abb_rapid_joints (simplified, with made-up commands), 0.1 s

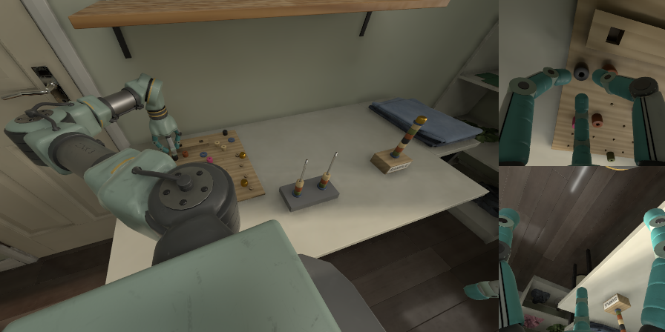R joints 116 18 -103 100 -96 99 137, 451 -34 227, 0 0 -100, 0 100 0, 142, tips 0 -82 147, 71 41 147, -71 41 147. L joints 93 134 -97 90 -124 103 -36, -10 714 61, 0 0 -100, 77 64 0, 29, tips 0 23 147, 20 -11 147, -19 -11 146. Torso joints 253. Base. Head 67 46. Camera 54 77 550, 27 64 -72, 92 -38 0
T_ROB_R: MoveAbsJ [116.3,17.9,-102.7,100.1,-96.1,98.6,137.5], v10, fine, tool0;
T_ROB_R: g_MoveTo 142.1;
T_ROB_R: Set_thumb [0.0,-81.8,146.7];
T_ROB_R: Set_index [70.7,40.8,146.7];
T_ROB_R: Set_middle [-70.7,40.8,146.7];
T_ROB_L: MoveAbsJ [92.9,134.0,-96.8,90.3,-124.0,102.7,-36.0], v10, fine, tool0;
T_ROB_L: g_MoveTo 29.1;
T_ROB_L: Set_thumb [0.0,22.6,146.9];
T_ROB_L: Set_index [19.7,-11.4,146.6];
T_ROB_L: Set_middle [-19.3,-11.4,146.4];
Set_torso [253.3];
Set_base [0.0,0.0,0.0];
Set_head [67.4,45.8];

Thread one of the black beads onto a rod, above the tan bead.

T_ROB_L: MoveAbsJ [94.3,134.0,-98.7,90.2,-124.5,101.5,-35.3], v80, fine, tool0;
T_ROB_L: g_MoveTo 28.8;
T_ROB_L: Set_index [19.8,-11.4,146.6];
T_ROB_L: Set_middle [-18.7,-10.8,146.4];
Set_base [0.0,0.1,0.0];
Set_head [67.3,45.8];
